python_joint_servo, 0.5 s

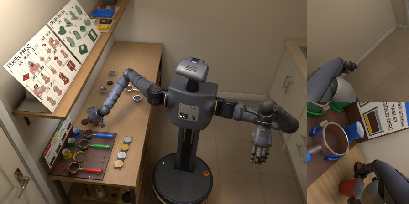R joints 95 132 -126 108 24 -65 67, 71 -711 45, -44 -16 -88, 33 -94 0, 45, tips 15 15 124, 24 75 126, 7 76 126, -10 40 66, -22 39 60. L joints 111 73 -59 112 92 -106 38, 420 351 485, 0 0 -100, -100 0 0, 96, tips 15 12 123, 21 -106 124, 4 -106 125, -13 -107 122, -28 -104 102. Torso joints 692. Base. Camera 1251 115 1440, -72 -22 -66, -28 96 -1
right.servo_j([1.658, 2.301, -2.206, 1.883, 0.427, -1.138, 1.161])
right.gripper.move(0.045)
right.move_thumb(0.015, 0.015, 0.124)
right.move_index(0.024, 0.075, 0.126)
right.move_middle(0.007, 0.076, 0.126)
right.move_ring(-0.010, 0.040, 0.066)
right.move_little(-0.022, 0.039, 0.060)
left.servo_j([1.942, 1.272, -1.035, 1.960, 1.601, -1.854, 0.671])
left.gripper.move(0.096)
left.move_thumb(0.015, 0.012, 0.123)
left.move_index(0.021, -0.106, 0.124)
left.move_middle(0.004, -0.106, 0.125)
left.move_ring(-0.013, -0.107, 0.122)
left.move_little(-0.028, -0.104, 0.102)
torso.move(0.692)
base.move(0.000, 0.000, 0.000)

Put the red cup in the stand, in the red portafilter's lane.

right.servo_j([1.632, 2.312, -2.160, 1.906, 0.451, -1.152, 1.140])
right.gripper.move(0.029)
right.move_thumb(0.016, 0.030, 0.122)
right.move_index(0.024, 0.067, 0.125)
right.move_middle(0.006, 0.068, 0.123)
right.move_ring(-0.010, 0.040, 0.060)
right.move_little(-0.020, 0.040, 0.054)
left.servo_j([1.942, 1.273, -1.035, 1.960, 1.601, -1.853, 0.670])
